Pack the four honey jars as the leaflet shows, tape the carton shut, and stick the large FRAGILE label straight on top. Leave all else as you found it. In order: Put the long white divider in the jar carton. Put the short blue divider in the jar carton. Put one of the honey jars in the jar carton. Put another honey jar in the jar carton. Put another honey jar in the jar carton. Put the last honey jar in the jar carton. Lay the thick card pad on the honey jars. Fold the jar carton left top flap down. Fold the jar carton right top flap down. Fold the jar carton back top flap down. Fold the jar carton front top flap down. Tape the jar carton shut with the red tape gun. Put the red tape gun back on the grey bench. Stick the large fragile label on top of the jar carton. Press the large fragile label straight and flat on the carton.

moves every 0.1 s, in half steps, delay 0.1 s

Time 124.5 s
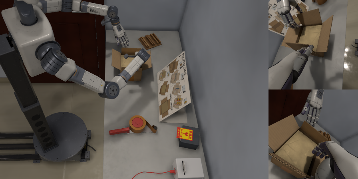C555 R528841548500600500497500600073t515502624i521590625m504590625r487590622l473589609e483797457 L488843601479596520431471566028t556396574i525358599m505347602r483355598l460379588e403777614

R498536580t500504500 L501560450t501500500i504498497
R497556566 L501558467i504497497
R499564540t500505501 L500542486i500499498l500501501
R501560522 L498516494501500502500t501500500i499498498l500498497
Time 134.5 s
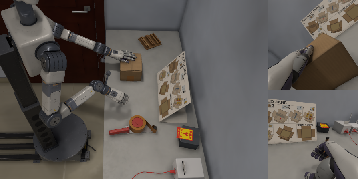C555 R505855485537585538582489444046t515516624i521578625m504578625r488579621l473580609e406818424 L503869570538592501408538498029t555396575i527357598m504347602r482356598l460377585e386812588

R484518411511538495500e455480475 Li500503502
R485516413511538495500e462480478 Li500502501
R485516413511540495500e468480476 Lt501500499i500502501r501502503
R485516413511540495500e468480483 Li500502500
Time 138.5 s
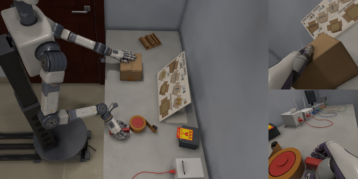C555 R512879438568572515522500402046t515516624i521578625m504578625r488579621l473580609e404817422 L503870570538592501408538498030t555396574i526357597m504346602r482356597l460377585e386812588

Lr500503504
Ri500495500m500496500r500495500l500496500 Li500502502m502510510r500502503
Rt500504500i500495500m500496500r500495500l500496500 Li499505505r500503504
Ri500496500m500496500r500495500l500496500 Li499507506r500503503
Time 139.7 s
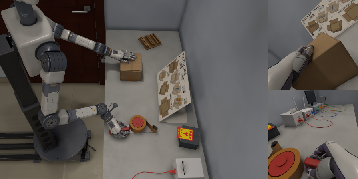C555 R512879438568572515522500402021t515528624i521564625m504564625r488562622l473566609e404817422 L503870570538592501408538498029t555396574i527357595m505346601r483355597l460376585e386812588

Rm500494500r500500499l499495500 Lt499500500i501498499m501511510l500501501
Rt500511497i500494499m500497499r500498499l499498500 Li500503504
Rt502525492i500487497m500495498r500497499 Lt501500500i500502504l500501501
Rt504536485i499482494m500493496r500497499 Lt501500500i499501502
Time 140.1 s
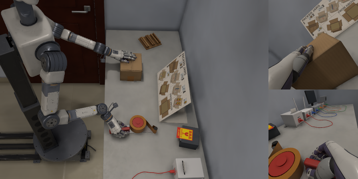C555 R512879438568572515522500402019t515529624i521563625m504562626r488561621l473561609e404817422 L503870570538593501407538498030t554396574i527356595m505346600r483354597l460378586e386812588

Ri499485494m500491495r501496498 Li499503504
Ri499484494m500489495r501495498l499498500 Li499501502
Lm501510511l500499499
Li500502502r500503503l500499498
Rl499500500
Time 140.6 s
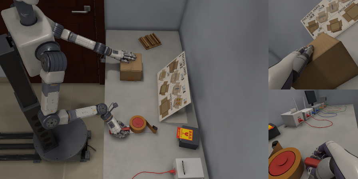C555 R512879438568572515522500402016t515531624i521562625m504562625r488561621l473560609e404817422 L503870570538593501408538498030t555396574i527355596m504346601r482354597l460378586e386812588

Lm501511512r500503502l500500498
Rr500499500 Ll500500498
Rr501487494l503489496 Ll500499498
Li499502503m501511511r500503504l500499497
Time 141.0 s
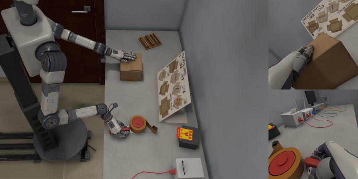C555 R512879438568572515522500402016t515531624i521562625m504562625r488561621l473560609e404817422 L503870570538592501408538498030t555396574i527356596m504346601r482355597l460378586e386812588

Rl503491497 Lm501510511l500498496
R503502500t502533486r501492496l503497499 Ll499498495
Rm501491497r501494497 Li500503503m501510510r499503503l499497494
Ri499484494l502500500 Li500502503m501513513l499498495
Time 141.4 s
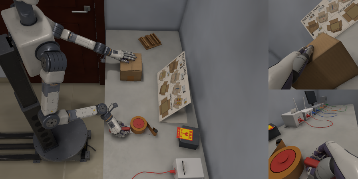C555 R512879438569571515522500402016t517530624i521562625m504560625r488557620l474553607e404817422 L503870570538592501408538498030t555396574i527356596m504346601r482355597l460377585e386812588

Ll499497494
Li500503503m501511510l499497493
Lt499500501i500505505r500503503l499497493
Ll500499498
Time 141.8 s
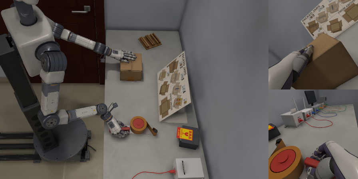C555 R512879438569571515522500402016t517530624i520562625m504560625r488557620l474554608e404817422 L503870570538592501408538498030t555396574i527356597m504346602r482355597l459375582e386812588

Li500502502r500503504l500501501
Lt500500501r500502503l500501502
Lr500503504l500501502
Lm502511511r501502503
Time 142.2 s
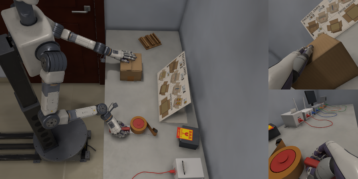C555 R512879438568571515522500402016t517530624i520562625m504560625r488557620l474554608e404817422 L503870570538592501408538498029t555396574i527356597m504347602r482355598l460375583e386812588

R503488500 Lt499500501
R503466500 Lt501501501r500502502
R503450500 Lr500502502l500501501
R503444505l502497499e494492485 Lt502501500
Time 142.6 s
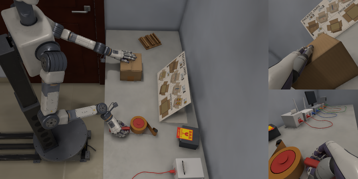C555 R512877438568572515522499402016t516530624i520561625m504560625r488557620l475554608e404816422 L503870570538592501408538498030t556396575i527356597m504347602r482355598l460376584e386812588

R504448509499498498500l502497499e497492485 Lt501500500
R504452512495494496500l502495498e496494488 Ll500501500
R503464518489488491500l502495498e495494489 Lt499500500r500502502l500501499
R505470521482482485500e496492488 Ll500500499
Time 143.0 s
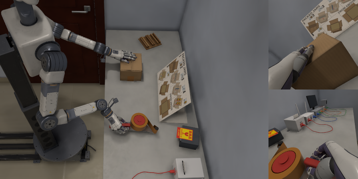C555 R512866439568572515524497403016t517530624i520562625m504560625r488556619l476551607e402815418 L504870570538592501408538498030t557397575i527356597m504347602r482355597l460378586e386812588

R505476528477476482500r501495498l502497498 Lt499500500l500499497
R505480528475474481500 Ll500499496
R505484531475472481500 Ll500498495
R506486530475474481500 Lt499499500i500503503r500503502l500498495
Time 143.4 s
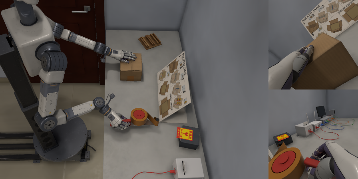C555 R512862444572568515536482409016t517530624i520561625m504560625r488556619l476550606e402814417 L504870570538592501408538498030t555396575i527356596m504347602r482355597l460377585e386812588

R505488531476474480500 Lt501500500l500500498
R506488533476474480500 Lt499500500l500501501
R505486531476472483500 Lt500500501r501504504l500501503
R506486533476474483500e522492475 Lr500503503l500501503
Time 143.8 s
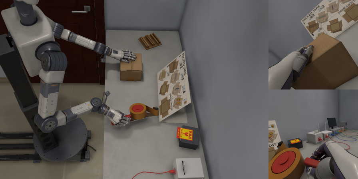C555 R513859450577561517548462421016t517530624i520561625m504560625r488556619l476550606e403813414 L504870570538592501408538498029t555396574i527357596m504346602r482356597l460376581e386812588

R505486531476474483500e524492475 Li500503504m501511512
R506486530476474480500 Lr500502503l500501502
R506486530476472480500 Ll500501502
R506488530477474482500
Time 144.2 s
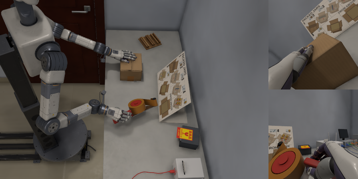C555 R514856456581555521556441441016t517529625i520561625m504560625r488556619l476550606e408811409 L503870570538592501408538498029t555396574i527356597m504346602r482356597l460376583e386812588

R508486531476474483500 Li500503503m501513512r500503504l500502503
R509486530476474483500 Lt501500500r500502503
R508486531476474483500 Ll500502503
R508486529477474482500 Lm501511510r500501502l500501501
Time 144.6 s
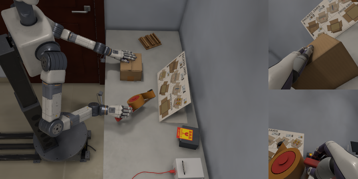C555 R515854462582551526557428460016t516529625i520561625m504560625r488556619l476550606e413809406 L504869570539592501408539498029t555396574i527357597m504347603r482356598l460376585e386812588

R506486530477474482500 Lt501501500l500502502
R506486530476474483500 Lm501510510l500502502
R506486530476474483500 Lt499500500r501505505
R506486530476474483500 Li500502502r500502501
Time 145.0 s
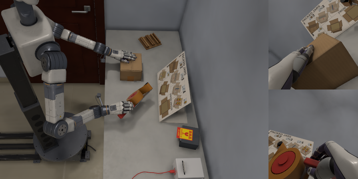C555 R516851467583546532553417483016t517529625i520561624m504560625r488556619l476550606e419807402 L504870570538592501408538498030t556397574i527357597m504347602r482355598l460379588e386812588

R509484530477472482500 Lr501504504
R509486530476472483500 Lr500501500l500499498
R508486529476474483500 Lr500501501l500499498
R506486530476474483500 Ll500499497
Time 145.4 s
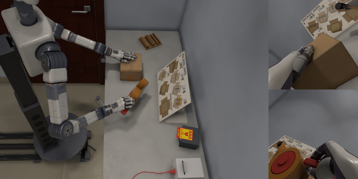C555 R517848473581543540544410507016t517529625i520561624m504560625r488556619l476550606e427803399 L504870570538592501408538498030t555396574i527357597m504347602r482355598l460379588e386812588

R506484530477474482500 Lr500502502l500499497
R509484530476474483500 Li500502503l500498497
R509486530476474483500 Ll500498496
R509486530477474485500 Lr500503503l499498495
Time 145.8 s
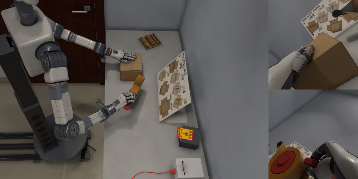C555 R518845479579541546530409530016t517529625i520561624m504560625r488556619l476550606e436799396 L504870570538592501408538498030t555396574i527356596m504346602r482355597l460379588e386812588

R508486531477472485500 Lr500502502l499497494
R508482531476472483500 Li500502502l499497494
R506484530476474483500 Lt499500500r500501502l499497494
R509484530476474483500 Lm501511511l500499499
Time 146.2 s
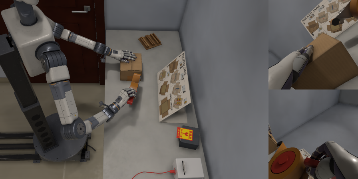C555 R519842485574541553513414549016t517529625i520561624m504559625r488556619l476550606e445794394 L503870570538592501408538498030t555396574i527356597m504346602r482355597l460375581e386812588

R508488521484480487500 Li500503503r500502503l500501503
R506494513 Lt501500501l501502505
Lt500500501
R501500502 Lt500500502m501512511l501503503
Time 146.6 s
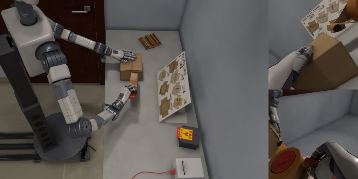C555 R520840490571542557498420560016t517529625i520561625m504559625r488556619l476550606e451790393 L503870570538592501408538498029t555396573i527356597m504346602r482355597l459375582e386812588

Lt500501501l500502503
Ll500502503
Lt500501501l500502503
R503514510494496502500 Lt500500501m501512512l501503503
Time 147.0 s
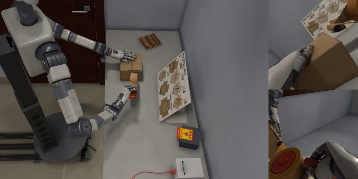C555 R520840490571542557499420560016t517529625i520561625m504559625r488556619l476550606e451790393 L504870570538592501408538498030t556396574i527357597m504347602r482355597l460376584e386812588

R502534523483490504500e526496513 Lt499500501l501504504
R501544533480488507500 Ll500502502
R503538535483490507500 Lt501500500l500501501
R501526536489494505500e525506519 Lt501500499
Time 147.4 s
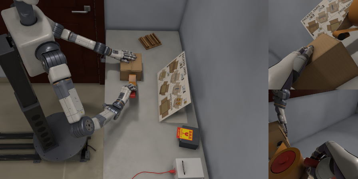C555 R520845493567548557497425567016t517529625i520561625m504559625r488556619l476550606e455789395 L504869570538592501408538498030t555396575i527357597m504347602r482355598l460378586e386811588

R499512537e520506518
R501500529e512506514 Lt499499499
R501492522e502506506 Lt499499500
R500478514e500498497 Lr501502502
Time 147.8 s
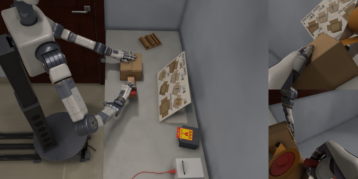C555 R519849499564553555497430571016t516528625i520559624m504559625r488556619l476551606e459791399 L504870570538592501408538498030t556396574i527357597m504347602r482355598l460377585e386812588

R500464510e500490490 Lt501500500
R500454507e500482486
R502452506e501480484 Lm502511512
R502450506e501480484
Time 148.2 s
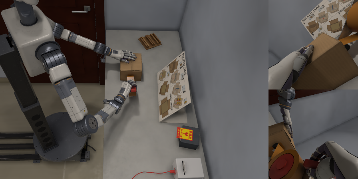C555 R519844500564554555497430572016t515527625i520557624m504558625r488556619l475551606e458789397 L504870570538592501408538498030t557396574i527357597m504347602r483355597l460377585e386812588

R502450506504498499500e501480484
R502448506 Lm502511511
R502450506500500500500 Lt499500500
R502448513493502500500
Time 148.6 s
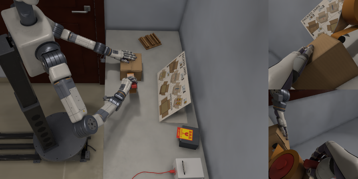C555 R519835501564554555496431572016t514527625i520557624m504558625r488556619l475551607e459784393 L503870570538592501408538498030t556396574i527357597m505346602r483355597l460377585e386812588

R502444528483500500500e474514494 Li500502503
R500442539474500498500 Lm501510510
R497444544470498499500e405618553 Lr500502502
R496446540467498499500e414626583 Lm501510510
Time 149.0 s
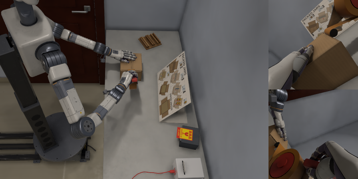C555 R520825505565560548496440580016t516527625i520559624m504559625r488556619l475551606e453788393 L503870570538592501408538498030t555396574i527356597m505346602r483355597l460377585e386812588

R500442539463500499500e460600597
R504446541460502499500e514562593 Lm501511510r500502503
R505448548458502500500
R502458555458500500500 Lm501512510
